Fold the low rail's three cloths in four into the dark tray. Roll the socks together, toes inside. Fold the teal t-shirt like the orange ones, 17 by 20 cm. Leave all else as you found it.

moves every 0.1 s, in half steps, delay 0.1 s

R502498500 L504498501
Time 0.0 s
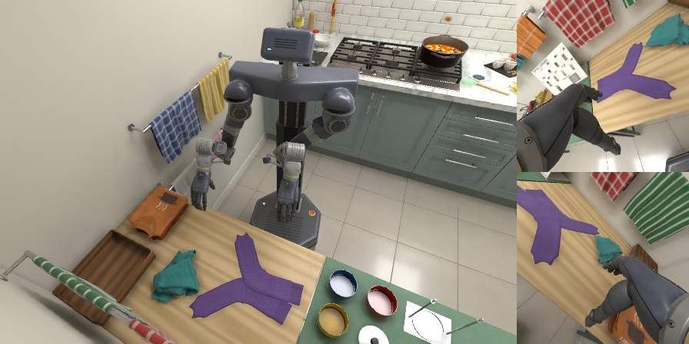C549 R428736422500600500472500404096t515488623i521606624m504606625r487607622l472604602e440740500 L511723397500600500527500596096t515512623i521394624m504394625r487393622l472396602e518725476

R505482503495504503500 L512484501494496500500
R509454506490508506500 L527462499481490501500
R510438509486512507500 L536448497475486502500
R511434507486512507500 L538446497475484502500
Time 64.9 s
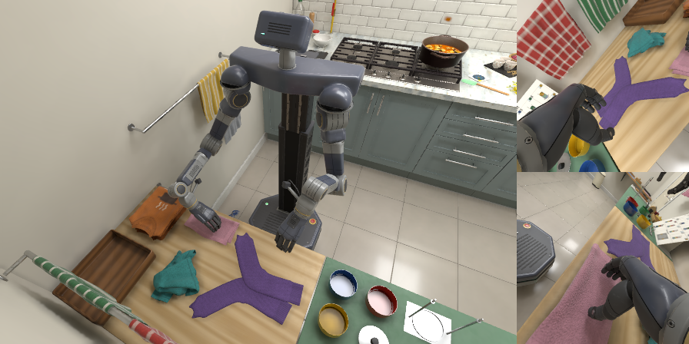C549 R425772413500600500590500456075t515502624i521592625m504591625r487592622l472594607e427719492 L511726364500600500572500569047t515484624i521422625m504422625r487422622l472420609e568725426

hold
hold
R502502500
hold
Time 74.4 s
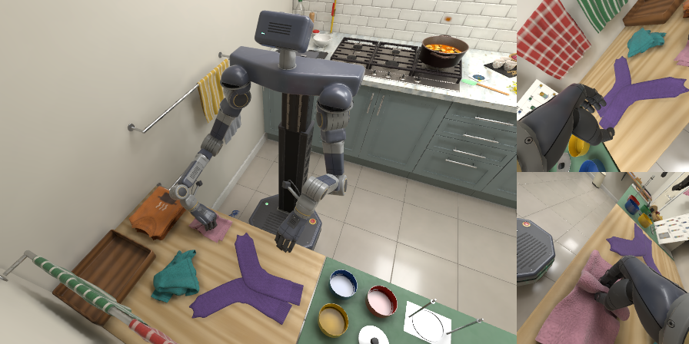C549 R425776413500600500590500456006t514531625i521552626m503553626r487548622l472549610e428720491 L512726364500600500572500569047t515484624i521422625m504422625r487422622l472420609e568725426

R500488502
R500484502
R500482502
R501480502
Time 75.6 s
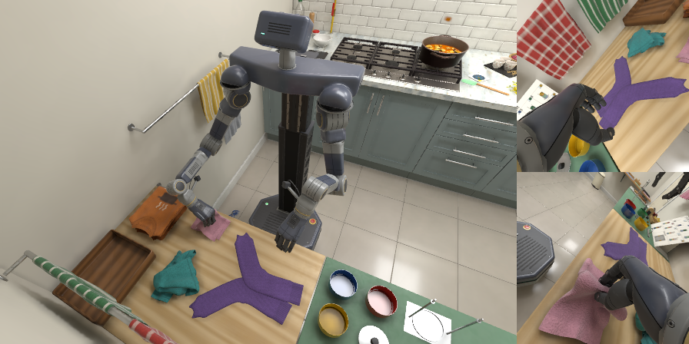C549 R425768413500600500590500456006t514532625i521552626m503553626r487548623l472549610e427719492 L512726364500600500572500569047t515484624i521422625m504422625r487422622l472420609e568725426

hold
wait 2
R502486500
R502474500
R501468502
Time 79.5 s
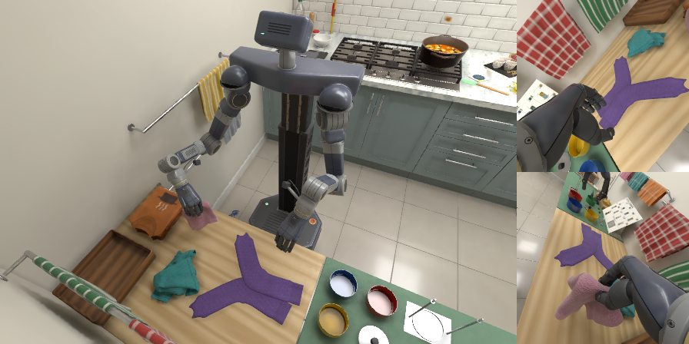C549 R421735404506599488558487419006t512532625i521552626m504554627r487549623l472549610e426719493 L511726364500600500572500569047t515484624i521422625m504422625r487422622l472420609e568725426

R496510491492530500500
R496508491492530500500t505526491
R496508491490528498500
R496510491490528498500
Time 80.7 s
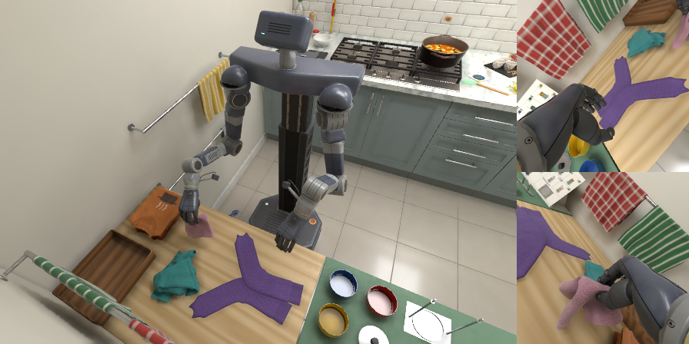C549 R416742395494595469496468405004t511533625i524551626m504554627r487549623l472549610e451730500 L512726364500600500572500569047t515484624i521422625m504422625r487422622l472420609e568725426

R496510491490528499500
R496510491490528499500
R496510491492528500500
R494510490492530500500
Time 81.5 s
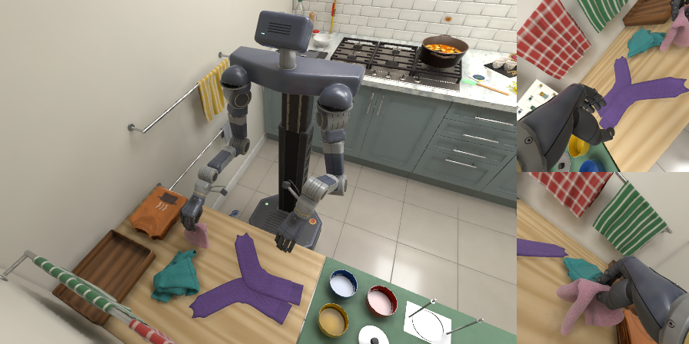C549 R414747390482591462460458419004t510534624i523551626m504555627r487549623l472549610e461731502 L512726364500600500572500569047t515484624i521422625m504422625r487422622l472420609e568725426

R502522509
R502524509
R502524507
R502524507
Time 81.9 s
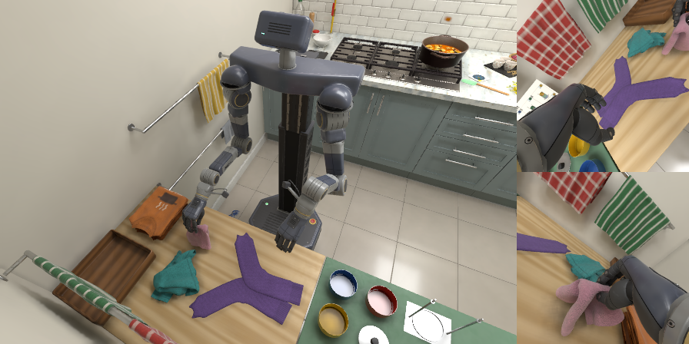C549 R415753392482591462459458419004t510534624i523551626m504555627r487549623l472549610e464731503 L512726364500600500572500569047t515484624i521422625m504422625r487422622l472420609e568725426

R504524509
R506520516498500501500
R511518523
R514518524498500501500
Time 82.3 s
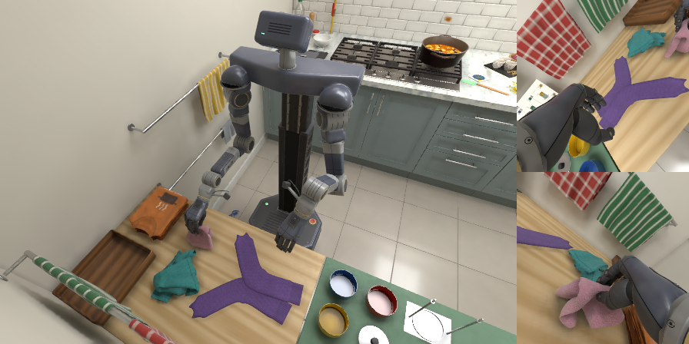C549 R415758393481590462460457419004t510534624i523551626m504555627r487549623l472549610e467731505 L512726364500600500572500569047t515484624i521422625m504422625r487422622l472420609e568725426

R512518526495500503500
R512518526
R512518526498500501500
R512518526496500501500
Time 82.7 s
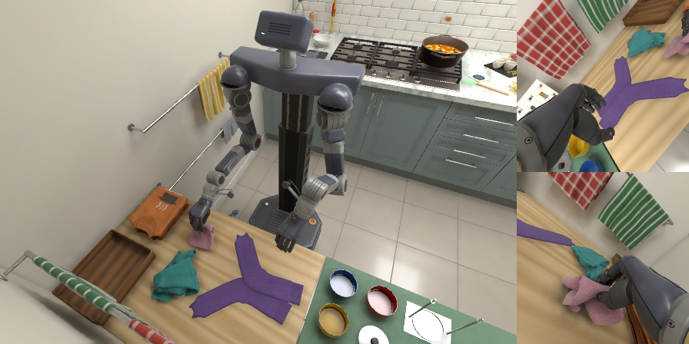C549 R418762399480589460460455420004t510534624i523551626m504555627r487550623l472549610e476730508 L512726364500600500572500569047t515484624i521422625m504422625r487422622l472420609e568725426

R513516524495500503500
R514518524
R514518526498500501500
R512518526496500501500
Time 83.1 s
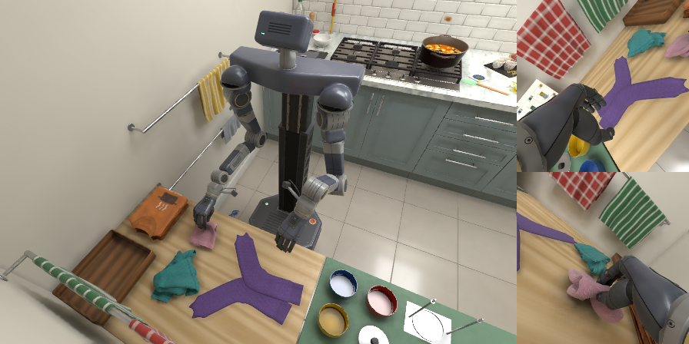C549 R421766404479588457461452421004t510534624i524551626m504555627r487550623l472549610e482729512 L512726364500600500572500569047t515484624i521422625m504422625r487422622l472420609e568725426

R510518525496500501500
R511516523
R511512523
R511510523
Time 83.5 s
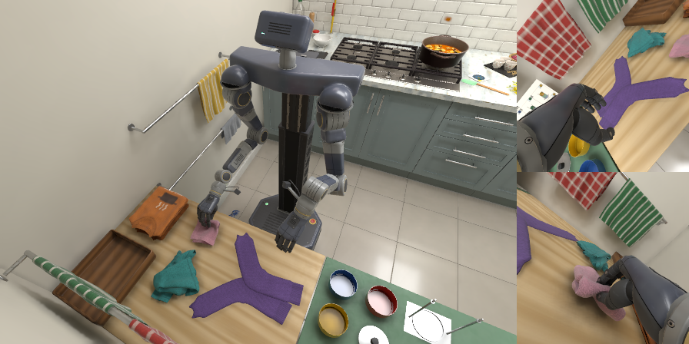C549 R423770409478587455461450422004t510534624i524551626m504555627r487550623l472549610e485727517 L512726364500600500572500569047t515484624i521422625m504422625r487422622l472420609e568725426

R511508521
R511510521
R509510521
R511510521
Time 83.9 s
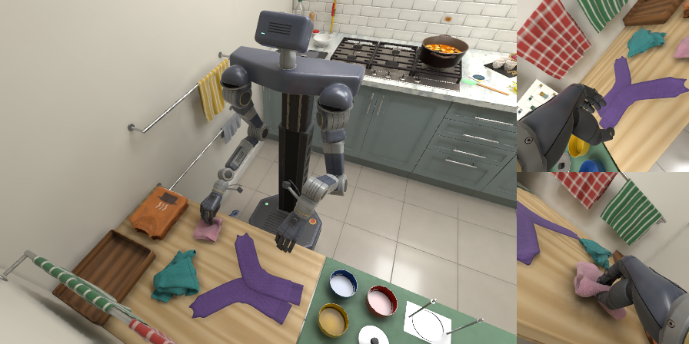C549 R426772413478587455461450422004t510534624i524551626m504555627r487550623l472549610e485726522 L512726364500600500572500569047t515484624i521422625m504422625r487422622l472420609e568725426

R509508521
R507506514
hold
hold
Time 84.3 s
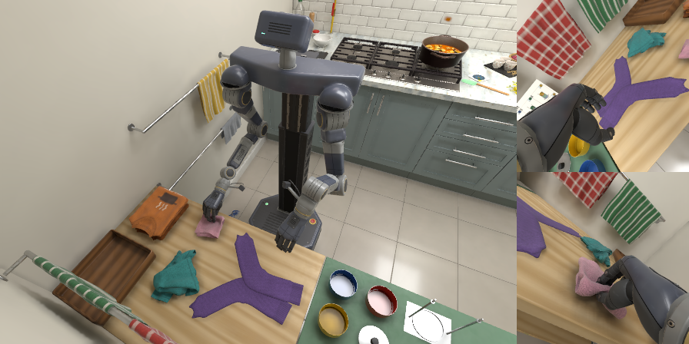C549 R428774417478587455461450422004t511534624i524551626m504555627r487550623l472549610e484724526 L512726364500600500572500569047t515484624i521422625m504422625r487422622l472420609e568725426

hold
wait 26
R496488493e520502476
R492474483502500500500e528504462
R487468478e520506462
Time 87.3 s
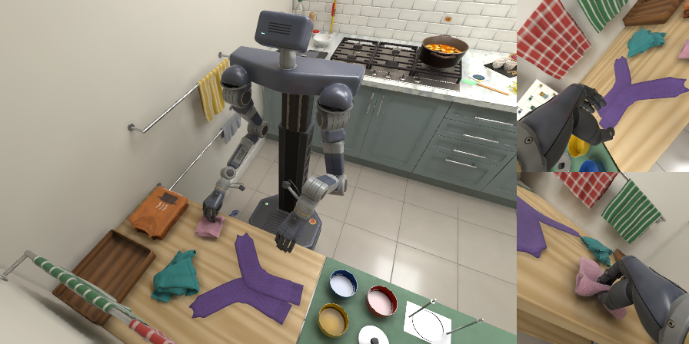C549 R427773417478587455461450422004t511534624i524551626m504555627r487549623l472549610e486725525 L512726364500600500572500569047t515484624i521422625m504422625r487422622l472420609e568725426

R488470481502500499500e510506468
R488468482e503506472
R488468481
R490468481500500498500
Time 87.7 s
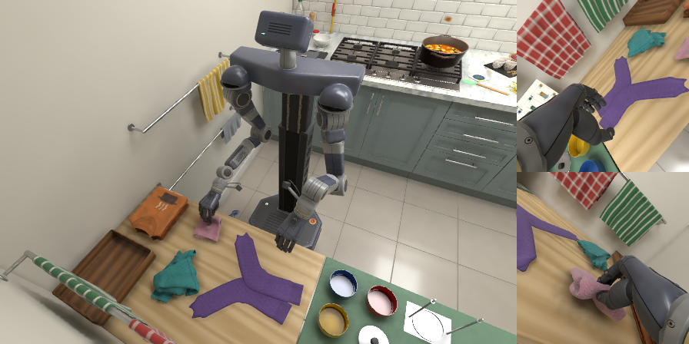C549 R425767412479588457461452421004t511534624i524551626m504555627r487549623l472549610e489726517 L512726364500600500572500569047t515484624i521422625m504422625r487422622l472420609e568725425

R488468481502500499500
R484456481
R482446483502500499500
R479440484
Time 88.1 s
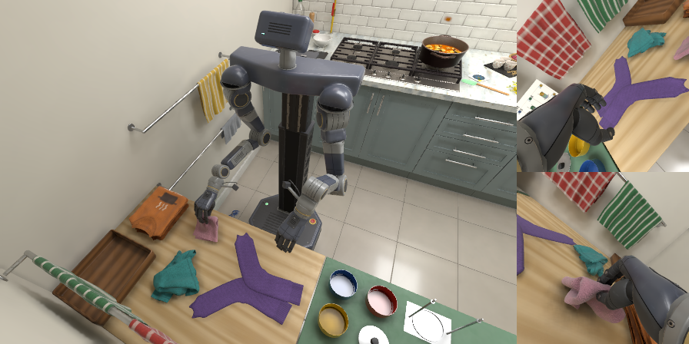C549 R422759407479589458461454421004t511534624i524551626m504555627r487549623l472549610e487727512 L512726364500600500572500569047t515484624i521422625m504422625r487422622l472420609e568725426

R477440484
R478440482500500498500
R478440482502500499500
R480440482
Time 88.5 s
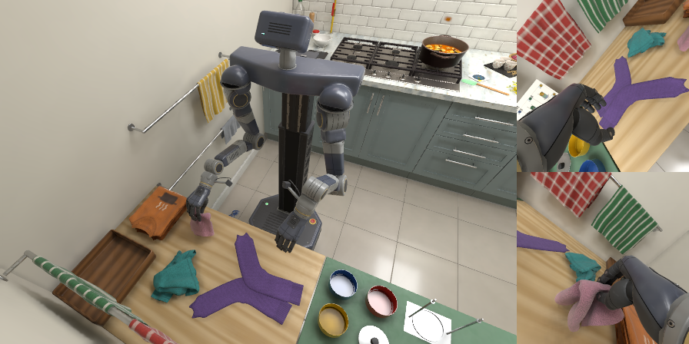C549 R417746403480589460460455420004t511534624i524551626m504555627r487549623l472549610e478730508 L512726364500600500572501569047t515484624i521422625m504422625r487422622l472420609e568725426

R480442482502500499500
R480440482
R482444483502500499500
R490466491
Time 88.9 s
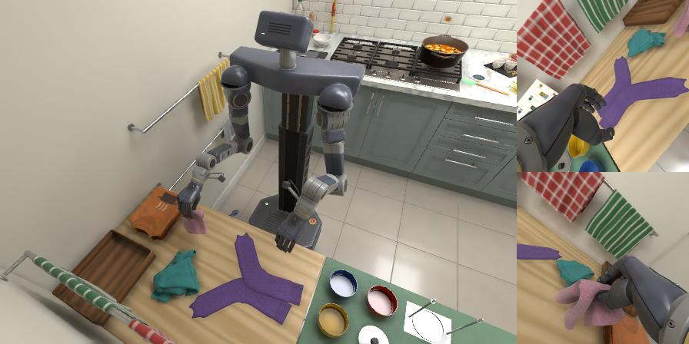C549 R412733399481590462460457419004t511534624i524551626m504555627r487549623l472549610e462731503 L512726364500600500572500569047t515484624i521422625m504422625r487422622l472420609e568725426

R496488499
hold
R501498502
hold
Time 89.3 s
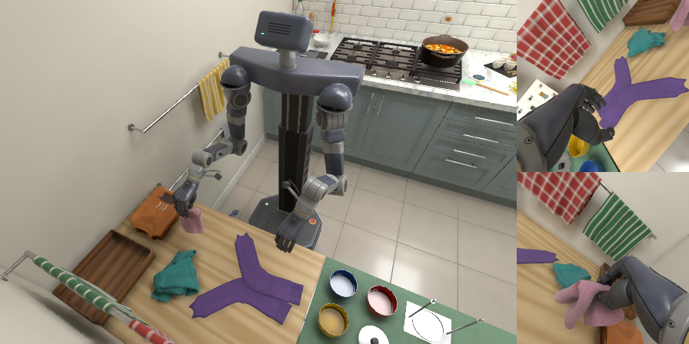C549 R411729397481591462460458419004t511534624i524551626m504555627r487549623l472549610e457731501 L512726364500600500572500569047t515484624i521422625m504422625r487422622l472420609e568725426

hold
B504499500
B513496500
B523493501
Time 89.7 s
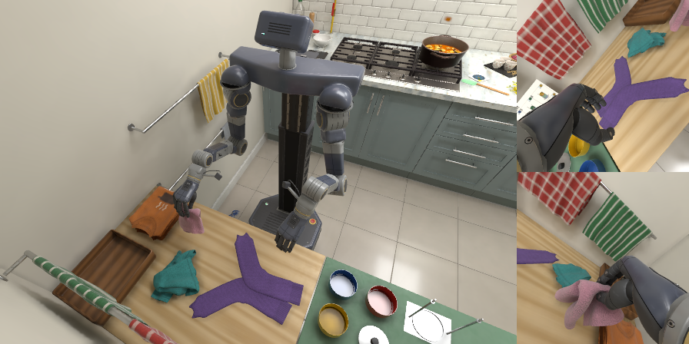C549 R411728397481591462460458419004t511534624i524551626m504555627r487549623l472549610e457731500 L511726364499600500572501569047t515484624i521422625m504422625r487422622l472420609e568725425

B532491501
B540489501
B547487502
B551485502
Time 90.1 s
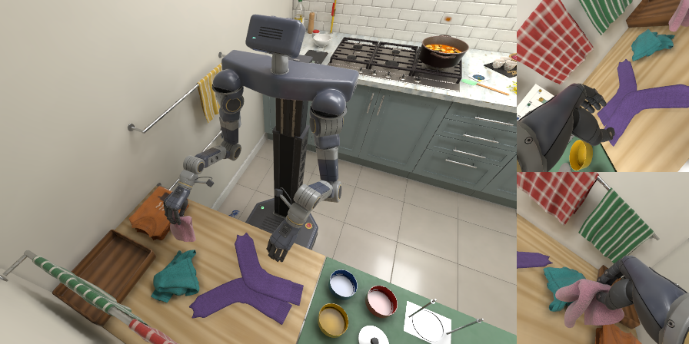C549 R401729387481591462460458419004t511534624i524551626m504555627r487549623l472549610e447731490 L502726354499600500572501570047t515484624i521422625m504422625r487422622l472420609e558725415

B553484502
B554484501
B553485501
B550486502
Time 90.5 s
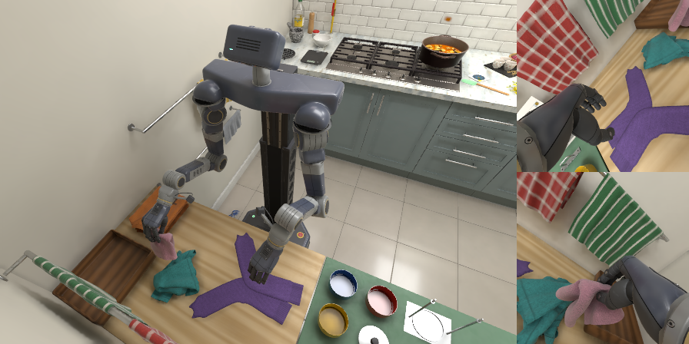C549 R385729368482591462461458418004t511534624i524551626m504555627r487549623l472549610e430731472 L486726335500600500571500570047t515484624i521422625m504422625r487422622l472420609e542725397

B546487502
B540488501
B533490501
B524493501
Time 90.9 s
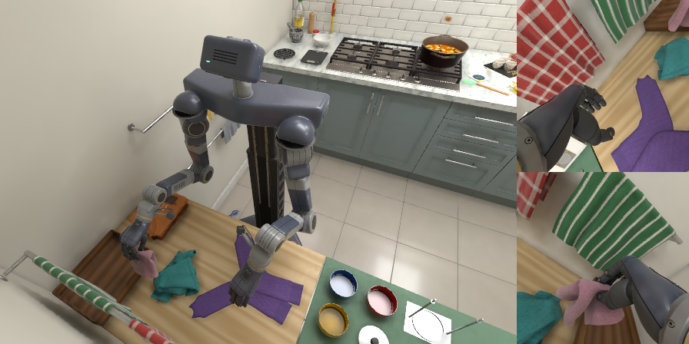C549 R370729351482591462461458418004t511534624i524551626m504555627r487549623l472549610e416731456 L472726319500600500571500570047t515484624i521422625m504422625r487422622l472420609e528725382

B514496500
hold
hold
hold
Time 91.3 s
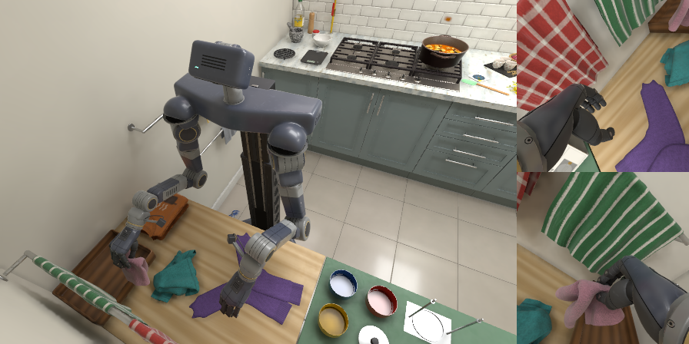C549 R365729345482591462461458418004t511534624i524551626m504555627r487549623l472549610e411731450 L466726314500600500571500570047t515484624i521422625m504422625r487422622l472420609e523725376

hold
hold
hold
hold
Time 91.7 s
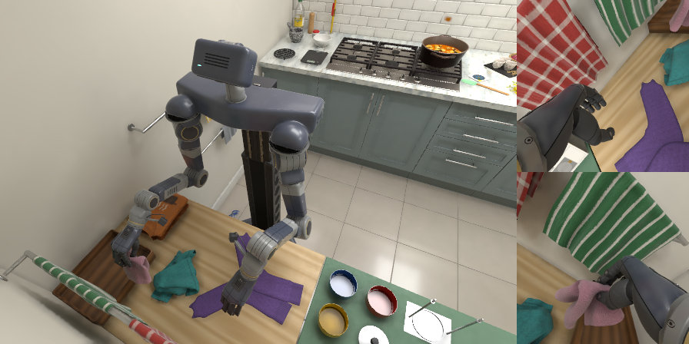C549 R366729346482591462461458418004t511534624i524551626m504555627r487549623l472549610e411731450 L467726314500600500571500570047t515484624i521422625m504422625r487422622l472420609e523725376

hold
hold
hold
hold
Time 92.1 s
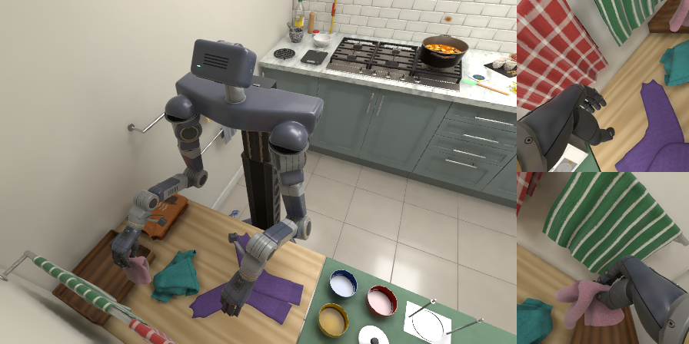C549 R366729346482591462461458418004t511534624i524551626m504555627r487549623l472549610e411731450 L467726314500600500571501570047t515484624i521422625m504422625r487422622l472420609e523725376

hold
hold
hold
hold
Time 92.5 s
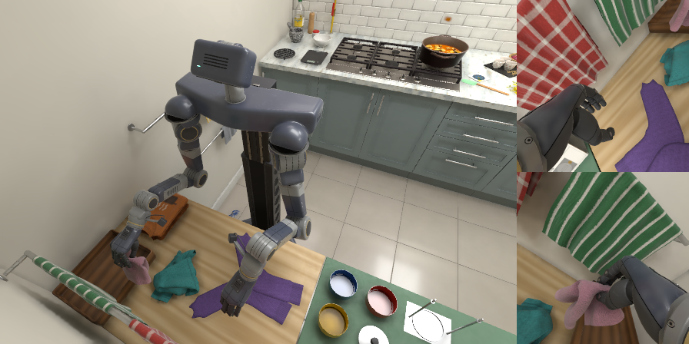C549 R366729346482591462461458418004t511534624i524551626m504555627r487549623l472549610e411731450 L467726314500600500571500570047t515484624i521422625m504422625r487422622l472420609e523725376

hold
R475502510
R446504517
R435504521
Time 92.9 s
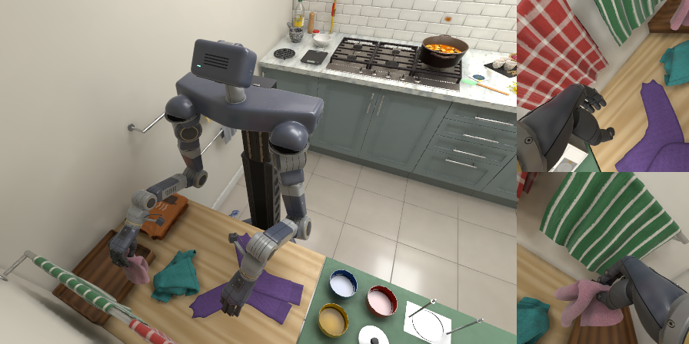C549 R362729347482591462461458418004t511534624i524551626m504555627r487549623l472549610e410730450 L467726314500600500571501570047t515484624i521422625m504422625r487422622l472420609e523725376

R437506521
R437506521500502500500
R439504522
R439504522
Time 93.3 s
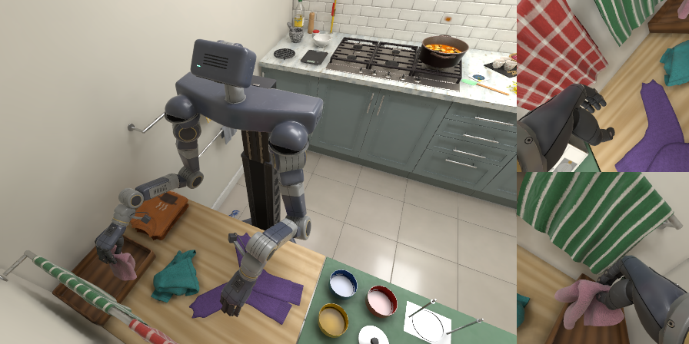C549 R347731351482591462460458418004t511534624i524551626m504555627r487549623l472549610e406730449 L467726314500600500571500570047t515484624i521422625m504422625r487422622l472420609e523725376

R439504520
R437504519
R442506516498502501500
R457514497
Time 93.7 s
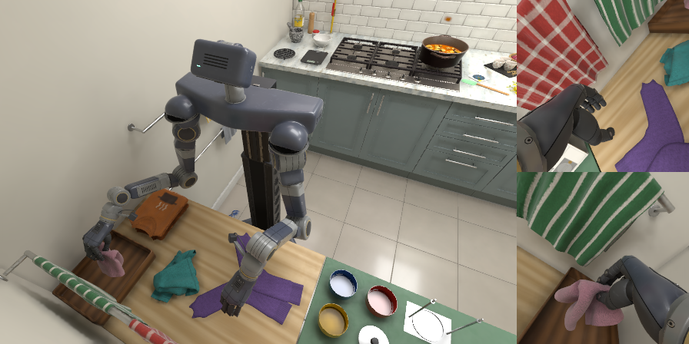C549 R333732355482591462460458418004t511534624i524551626m504555627r487549623l472549610e399728449 L467726314500600500571500570047t515484624i521422625m504422625r487422622l472420609e523725376

R475524475
R485526463
R485528461
R483528463
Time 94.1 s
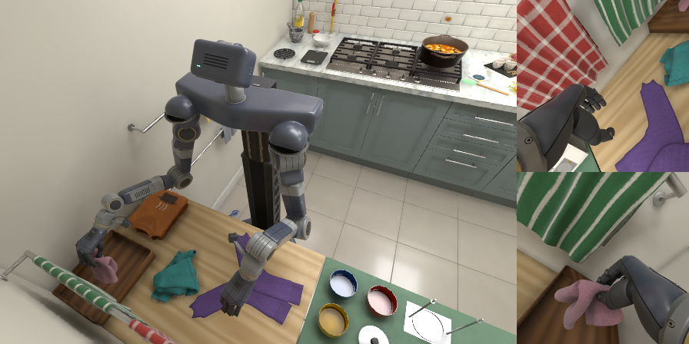C549 R327737349481590462460457419004t511534624i524551626m504555627r487549623l472549610e394726447 L467726314500600500571500570047t515484624i521422625m504422625r487422622l472420609e523725376

R482526465e469486486
R484526465
R484526465
R484526465500500500500
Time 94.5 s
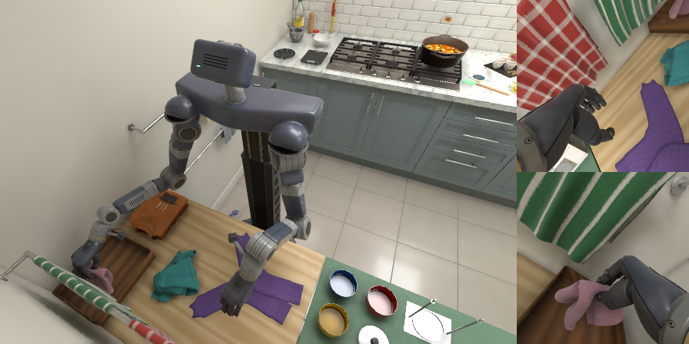C549 R323744341481591462460457419004t511534624i524551626m504555627r487549623l472549610e388724444 L467726314500600500571500570047t515484624i521422625m504422625r487422622l472420609e523725376

R484526467
R490528481
R499530496
R501530502
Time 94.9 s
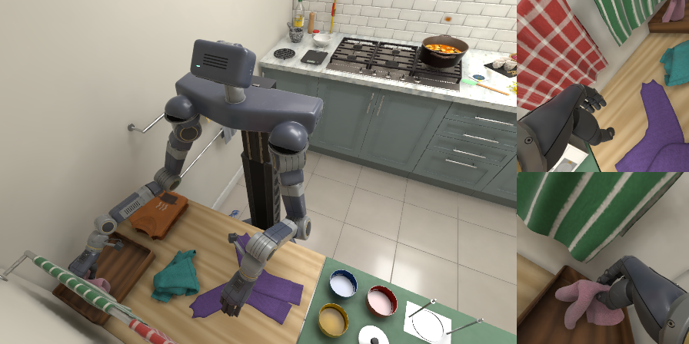C549 R320751335482591462460458419004t511534624i524551626m504555627r487549623l472549610e384721439 L467726314500600500571500570047t515484624i521422625m504422625r487422622l472420609e523725376

R503528503
R506524510
R510520517
R511516521
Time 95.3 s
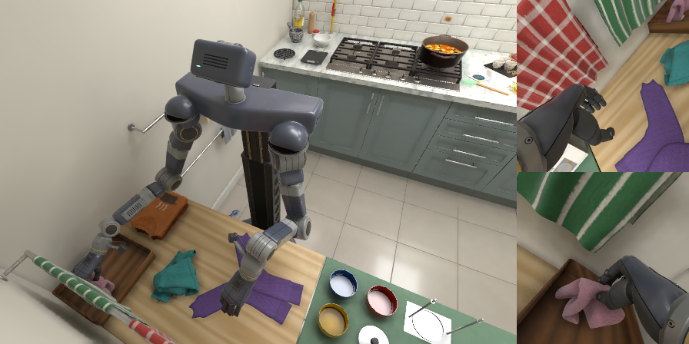C549 R321757336481591462460458419004t511534624i524551626m504555627r487549623l472549610e385721439 L467726314500600500571500570047t515484624i521422625m504422625r487422622l472420609e523725376

R513516524
R511516521
R511516521
R511518521
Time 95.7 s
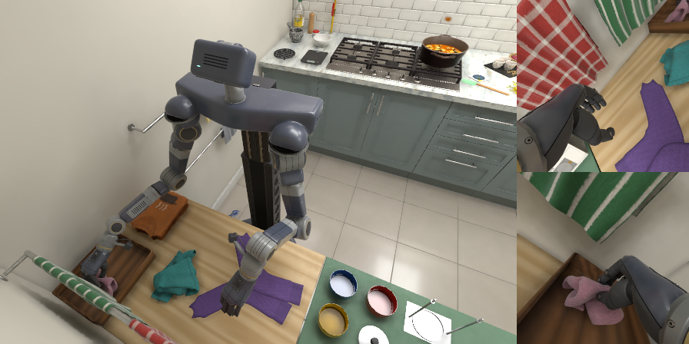C549 R323761340481590462460457419004t511534624i524551626m504555627r487549623l472549610e388724443 L467726314500600500571500570047t515484624i521422625m504422625r487422622l472420609e523725376

R511518521
R511516521
R511516521
R511516521
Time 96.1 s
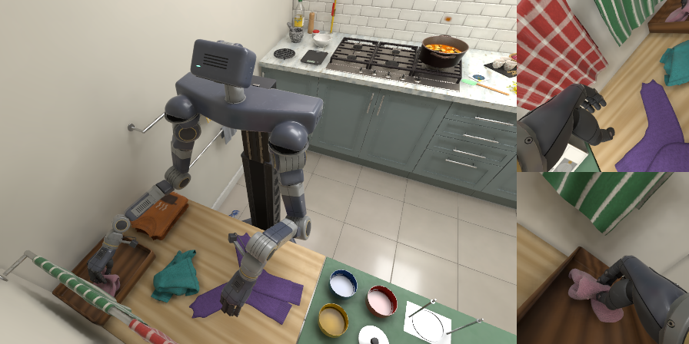C549 R325765345481590462460457419004t511534624i524551626m504555627r487549623l472549610e392726446 L467726314500600500571500570047t515484624i521422625m504422625r487422622l472420609e523725376

R511516521
R512514519
R510510519502500499500
R510510517
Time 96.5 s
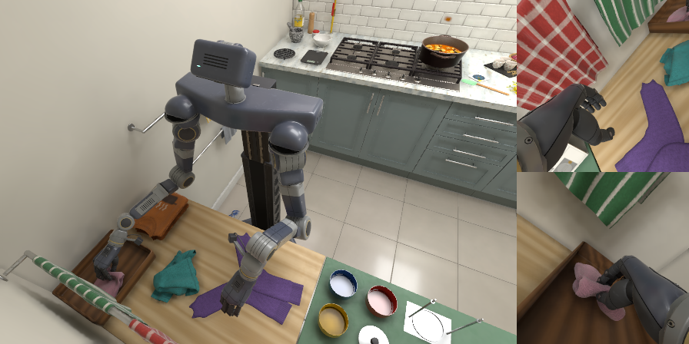C549 R327769349481591462460458419004t511533625i523550626m504555627r487549623l472549610e396727448 L467726314500600500571500570047t515484624i521422625m504422625r487422622l472420609e523725376

R510510519502500499500
R510510519
R510510519502500499500
R510510519
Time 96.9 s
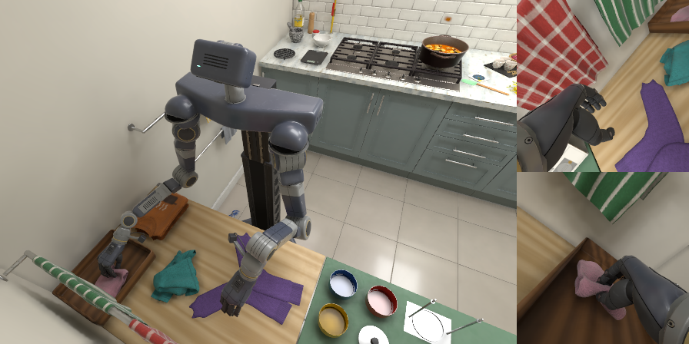C549 R329771353483591463459459418004t511533625i523550626m504555627r487549623l472549610e400728450 L467726314500600500571500570047t515484624i521422625m504422625r487422622l472420609e523725376

R508508518502500500500
R508506510
hold
R501502502
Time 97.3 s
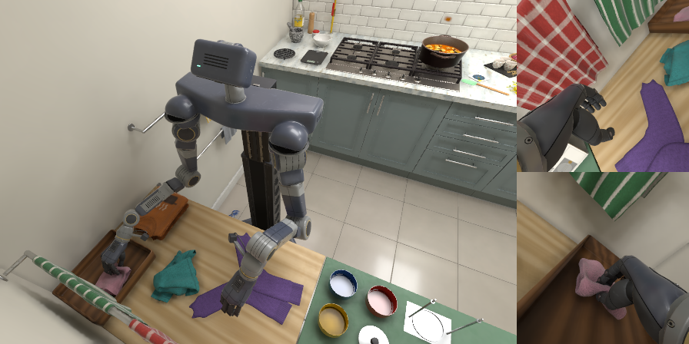C549 R331773356482592464460460418004t511533625i523550626m504554627r487549623l472549610e402729451 L467726314500600500571500570047t515484624i521422625m504422625r487422622l472420609e523725376

hold
R501502502500500498500
R508502502503500497500
R514502503507500496500
R516502502507500496500
R516502502507500496500
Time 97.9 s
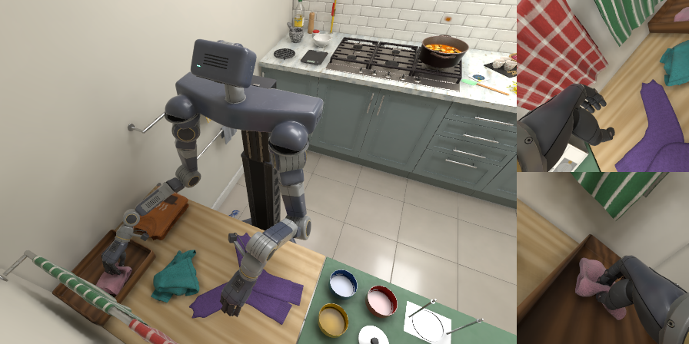C549 R332773356484593467459463417004t511533625i523550626m504554627r487549623l472549610e403729451 L467726314500600500571500570047t515484624i521422625m504422625r487422622l472420609e523725376

R512502501
hold
hold
hold
R504502501502500499500t506521493i497492497m500494497r500502500l499504501
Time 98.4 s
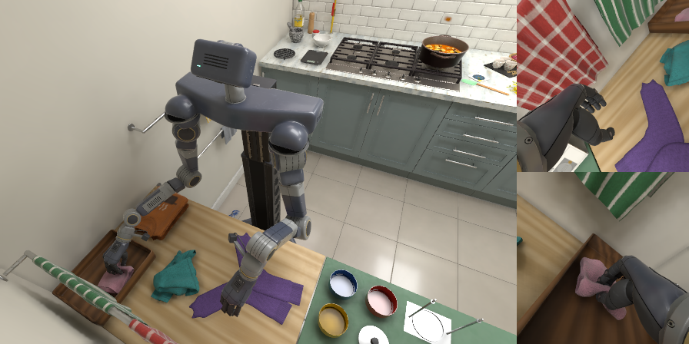C549 R334773356485594469458466416004t511533625i523550626m504554627r487549623l472549610e404729451 L467726314500600500571500570047t515484624i521422625m504422625r487422622l472420609e523725376

R504500501t505503498i499508501m500510499r499515501l496514503
R504500501502500499500t504481501i500530502m500522500r498532500l498530502
R501498502502500499500t504473500i501535499m500526499r499536499l500532499
R500496502502500499500t502473499i498529497m500520499r502522498
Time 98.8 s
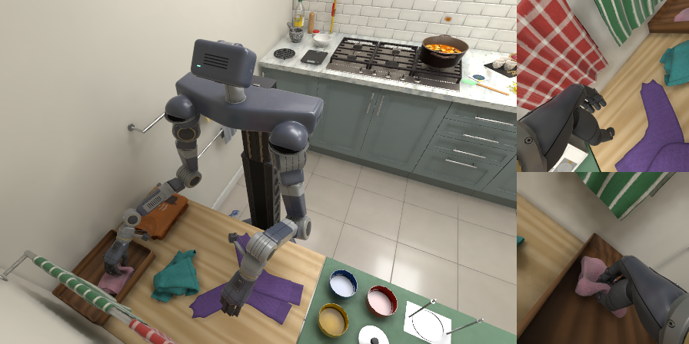C549 R334773357486595471458468415018t513530625i523561627m504565626r486565624l469565613e404729450 L467726314500600500571500570047t515484624i521422625m504422625r487422622l472420609e523725376

R500494502502500499500t501487499i497515497m500514499r502510498l501512497
R501494502502500499500t500496499i498504499m500507499l502506498
Ri500499501
R502496500502500499500t500501500
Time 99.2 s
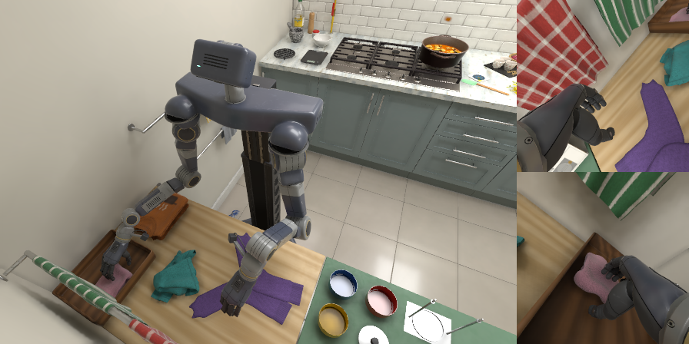C549 R334772357487595473458470414068t515505624i521590625m504587625r487588622l471588609e403729450 L467726314500600500571500570047t515484624i521422625m504422625r487422622l472420609e523725376

hold
R501496502502500499500i500499500
hold
R501496502502500499500
